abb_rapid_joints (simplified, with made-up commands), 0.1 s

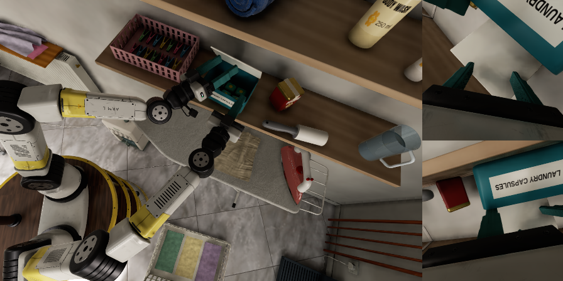R joints -2 52 49 55 39 12 -82, 845 266 93, 61 79 1, -79 61 0, 0. L joints 2 15 -2 92 -142 40 158, 793 361 158, 86 49 17, -40 83 -39, 80. Camera 641 -79 645, 14 35 -93, 99 -13 10
T_ROB_R: MoveAbsJ [-2.4,51.7,49.1,55.0,38.5,11.8,-81.9], v10, fine, tool0;
T_ROB_R: g_MoveTo 0.0;
T_ROB_L: MoveAbsJ [2.3,15.5,-1.6,92.0,-141.6,39.5,157.9], v10, fine, tool0;
T_ROB_L: g_MoveTo 80.3;

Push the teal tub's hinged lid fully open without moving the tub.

T_ROB_R: MoveAbsJ [-2.4,51.7,48.9,55.3,38.5,12.1,-81.8], v40, fine, tool0;
T_ROB_R: g_MoveTo 0.3;
T_ROB_L: MoveAbsJ [2.8,16.4,-2.0,87.3,-139.6,36.1,155.2], v200, fine, tool0;
T_ROB_L: g_MoveTo 79.9;
